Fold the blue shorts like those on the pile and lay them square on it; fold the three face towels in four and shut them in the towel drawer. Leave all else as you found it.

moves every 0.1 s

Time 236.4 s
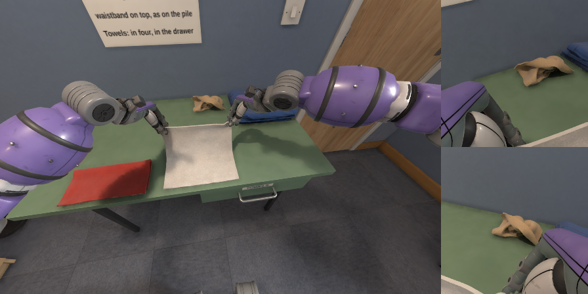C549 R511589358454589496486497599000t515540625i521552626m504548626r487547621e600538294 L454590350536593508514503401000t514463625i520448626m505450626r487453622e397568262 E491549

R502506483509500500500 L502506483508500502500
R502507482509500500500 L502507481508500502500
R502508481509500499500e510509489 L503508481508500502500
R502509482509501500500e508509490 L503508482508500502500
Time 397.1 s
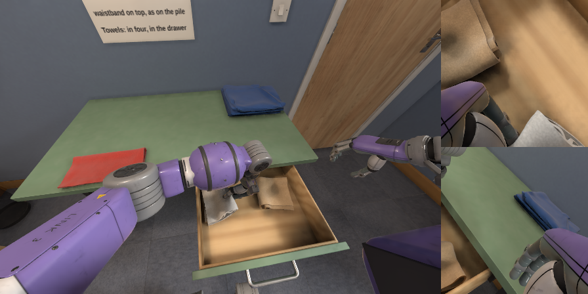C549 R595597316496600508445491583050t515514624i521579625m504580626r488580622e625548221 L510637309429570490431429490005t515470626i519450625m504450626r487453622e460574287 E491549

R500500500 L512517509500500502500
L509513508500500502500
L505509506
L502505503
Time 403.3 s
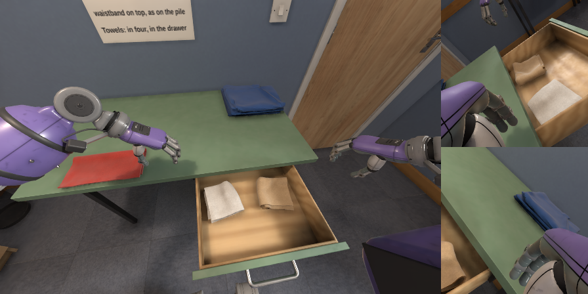C549 R596597316495600508445491583050t515514624i521579625m504580626r488580622e625548221 L453596321499600500401499484072t515497624i521410625m504410625r488409622e391560259 E491549

L455498509
L456499509500501500500e492490493
L455499509
L455500508500501500500
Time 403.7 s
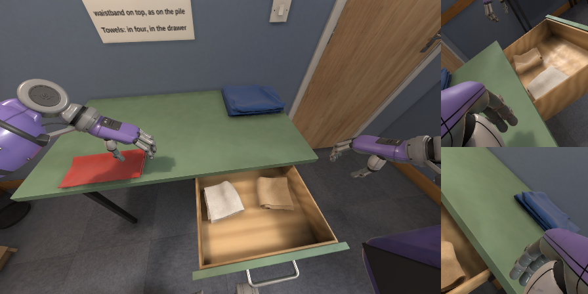C549 R595597316496600508445491583050t515514624i521579625m504580626r488580622e625548221 L433595325500600500401500485072t515497624i521410625m504410625r488409622e388556256 E491549

L456501508
L456503508
L456508507
L457514506
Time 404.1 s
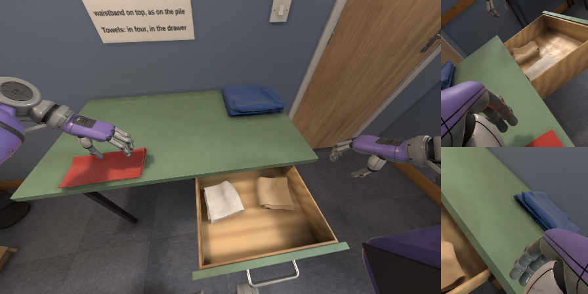C549 R595597316495600508445491583050t515514624i521579625m504580626r488580622e625548221 L414596328501600500401501486072t515497624i521410625m504410625r488409622e388555257 E491549

L460518506
L462520506500501501500
L469517504
L479513503
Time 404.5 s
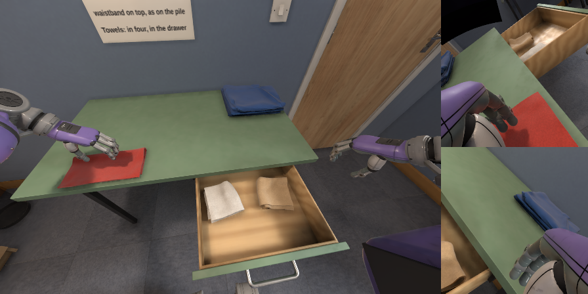C549 R596597316496600508445491583050t515514624i521579625m504580626r488580622e625548221 L398604331501600500401501487072t515497624i521410625m504410625r488409622e391556261 E491549

L489507502
hold
L500500500
hold
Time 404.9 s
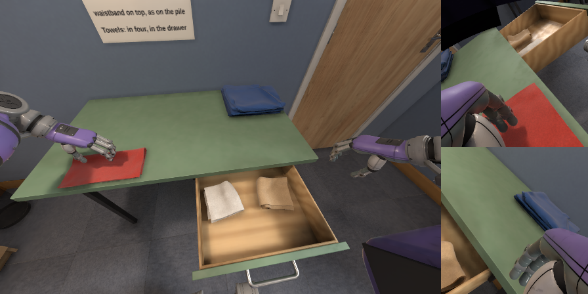C549 R595597316496600508445491583050t515514624i521579625m504580626r488580622e625548221 L395606331500600500401500487072t515497624i521410625m504410625r488409622e392556263 E491549

L500501500
L500505500
L500510500
L500512500
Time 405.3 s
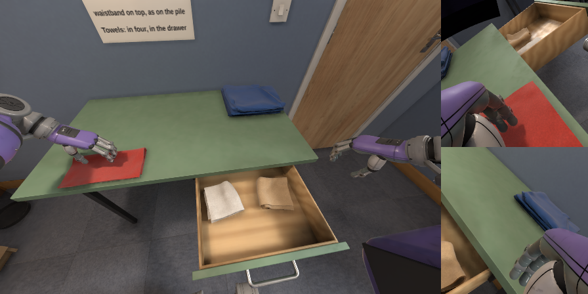C549 R595597316496600508445491583050t515514624i521579625m504580626r488580622e625548221 L395608331500600500401500487072t515497624i521410625m504410625r488409622e392556263 E491549

L501512501
L501512500
L500513500
L500512500
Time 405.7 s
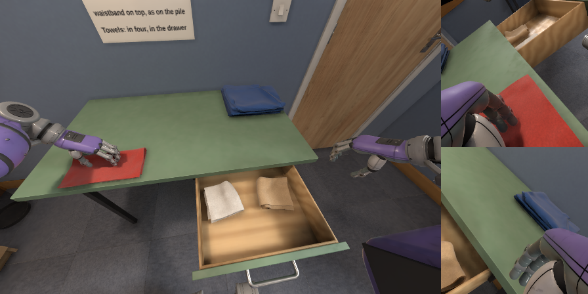C549 R595597316496600508445491583050t515514624i521579625m504580626r488580622e625548221 L395614331500600500401500487072t515497624i521410625m504410625r488409622e393558264 E491549

L500511500
L500507500
hold
Lt500499500
hold
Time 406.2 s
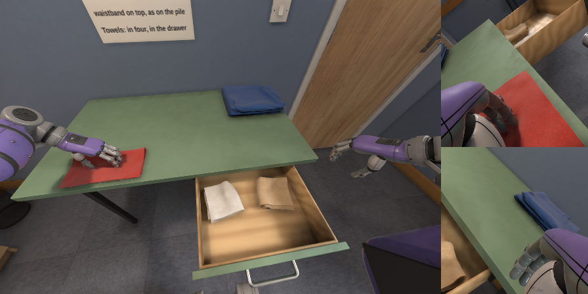C549 R595597316495600508445491583050t515514624i521579625m504580626r488580622e625548221 L395616331500600500401500487072t515497624i521410625m504410625r488409622e394559264 E491549

Lt500496500i499503500m500503501r500502500
Lt500494500i500505500m500505500r500505500
hold
Lt500494500i500505500m500505500r500505500
Lt500494500i500505500m500505500r500505500
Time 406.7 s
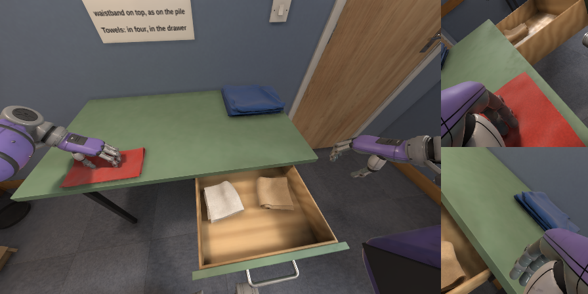C549 R595597316495600508445491583050t515514624i521579625m504580626r488580622e625548221 L395616331500600500401500487063t515493624i521414625m504415625r488415622e394559264 E491549

Li500505500r500505500
Lt500494500i500505500m500505500r500505500
Li500505500m500504500r500505500
Lt500495500i500505500m500504500r500505500
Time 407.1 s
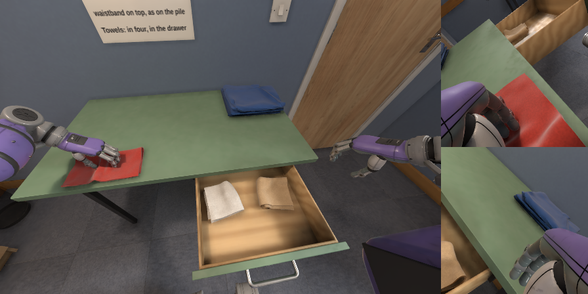C549 R595597316495600508445491583050t515514624i521579625m504580626r488580622e625548221 L395616331500600500401500487054t515488624i521419625m504419625r488421622e394559264 E491549

Lt500495500i500505500m500504500r500505500
Li500505500m500504500r500505500
Lt500495500i500505500m500504500r500505500
Li500505500m500504500r500505500
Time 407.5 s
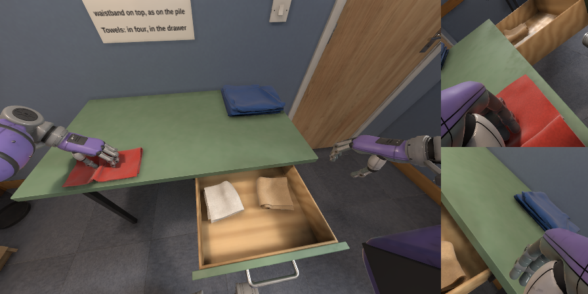C549 R595597316495600508445491583050t515514624i521579625m504580626r488580622e625548221 L395616331500600500401500487047t515485624i521423625m504423625r488426622e394559264 E491549

Lt500495500i500505500m500504500r500506500
Li500505500m500504501r500506500
Lt500496500i500505500m500504501r500506500
Lt500495500i500505500m500504500r500506500
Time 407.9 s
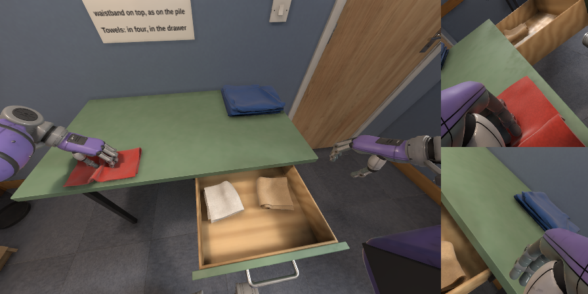C549 R595597316495600508445491583050t515514624i521579625m504580626r488580622e625548221 L395616331500600500401500487039t515482624i521428625m504428625r488433622e394559264 E491549

Li500505500m500505500r500506500
Lt500495500i500505500m500505500r500506500
Lt500495500i500505500r500506500
Lt500495500i500505500m500504500r500506500
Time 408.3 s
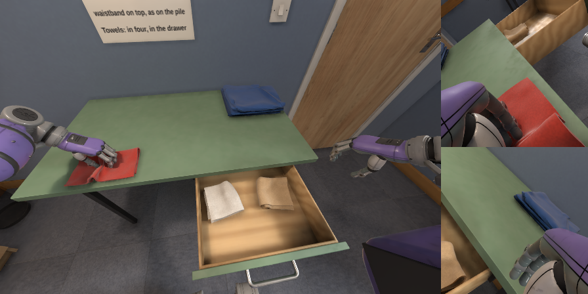C549 R595597316495600508445491583050t515514624i521579625m504580626r488580622e625548221 L395616331500600500401500487031t515479624i521433625m504433625r488440622e394559264 E491549

Lt500495500i500505500m500504500r500506499
Lt500494500i500505500m500504500r500506499
Lt500494500i500506500m500504501r500506500
Lt501493500i500506500m500504501r500505500
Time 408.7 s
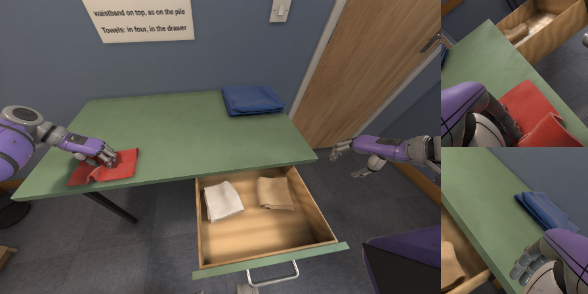C549 R595597316495600508445491583050t515514624i521579625m504580626r488580622e625548221 L395615331500600500401500487023t514475625i521437626m504438625r487447622e394559264 E491549

Lt501493499i500506499m500504500r500505500
Lt501492499i500507499m500506499r500506499
Lt500497499i500507499m500506499
Lm500505500
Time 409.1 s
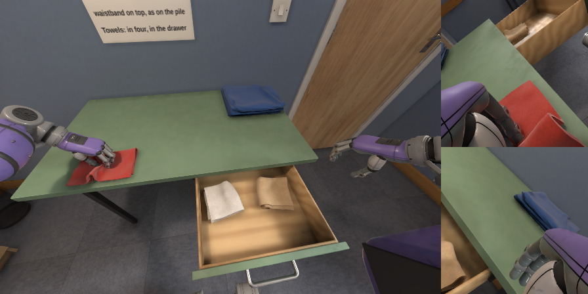C549 R595597316495600508445491583050t515514624i521579625m504580626r488580622e625548221 L395615332500600500401500487017t515474625i521442626m504443625r487452622e394559264 E491549

Li500506499m500505500
Li500506500m500505500
Li500506500m500506500
Li500507499m500506500
